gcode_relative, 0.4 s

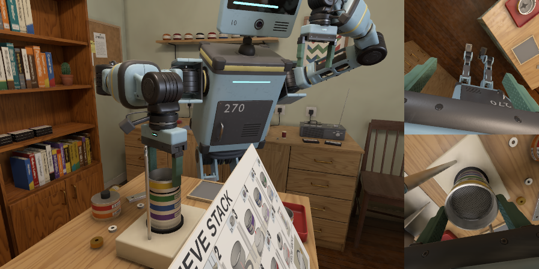R 518 -419 178, 0 0 -100, -86 -51 0, 79. L 339 136 456, 0 0 -100, 0 -100 0, 110. Base. Camera 1064 -498 421, -92 29 -25, 30 95 2

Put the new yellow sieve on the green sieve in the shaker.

T1 G91 G1 X-0.1 Y0.1 Z-7.6 A0.0 B0.0 C0.0 S68.1
